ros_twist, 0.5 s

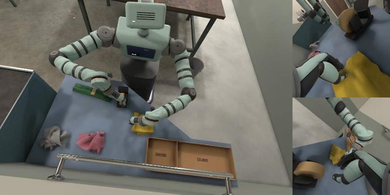R 499 -78 133, 0 0 -100, 38 92 0, 24, tips 13 21 104, 18 57 105, 3 57 105. L 585 35 27, 0 10 -100, 1 100 10, 2, tips 14 -34 102, 17 -48 104, 3 -49 104. Base. Camera 810 31 875, -44 5 -90, -11 99 11

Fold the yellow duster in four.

right_twist: {linear: {x: 0.000, y: 0.001, z: 0.000}, angular: {x: 0.00, y: 0.00, z: 0.00}}
right_gripper: {position: 0.024}
right_thumb: {thumb_x: 0.000, thumb_y: 0.000, thumb_z: 0.000}
right_index: {index_x: 0.000, index_y: 0.000, index_z: 0.000}
right_middle: {middle_x: 0.000, middle_y: 0.000, middle_z: 0.000}
left_twist: {linear: {x: 0.003, y: 0.046, z: 0.057}, angular: {x: -0.17, y: 0.01, z: 0.00}}
left_gripper: {position: 0.000}
left_thumb: {thumb_x: 0.000, thumb_y: 0.000, thumb_z: 0.000}
left_index: {index_x: 0.000, index_y: 0.000, index_z: 0.000}
left_middle: {middle_x: 0.000, middle_y: 0.000, middle_z: 0.000}
cmd_vel: {linear: {x: 0.000, y: 0.000}, angular: {z: 0.000}}
